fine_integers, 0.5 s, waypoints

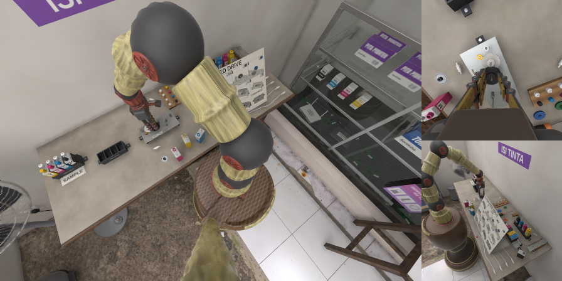R 509 51 924, 0 0 -100, 82 -57 0, 30. Base. Camera 3 127 1650, 28 -28 -92, -73 -69 -1
50941,5060,92358,27783,14608,-31,2992,0,0,0

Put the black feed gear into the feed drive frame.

51882,3739,96679,27456,14667,528,2996,1,-2,-1
